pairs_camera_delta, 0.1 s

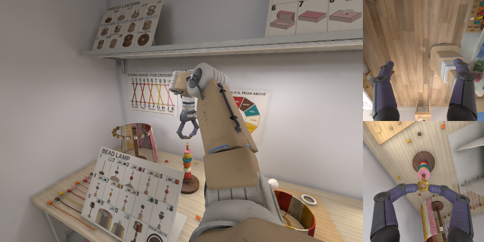R 33 84 704, 0 95 32, -78 20 -59, 19, tips 0 -19 130, 0 17 131. L -517 372 -170, 0 95 33, 36 -30 88, 126, tips 0 75 146, 0 -74 147. Base. Head -69 19. Camera 594, 0 -95 -33

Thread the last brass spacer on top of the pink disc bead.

R: position x=-3 y=+9 z=+5 rotation rx=+0.1 ry=+0.1 rz=+0.4 grip=-15 thumb thumb_x=+0 thumb_y=+6 thumb_z=-3 index index_x=+0 index_y=-10 index_z=-5 | L: position x=+1 y=+0 z=+0 | base forward=+0 left=+0 turn_left=+0.0 | head pan=+0.0 tilt=+0.2
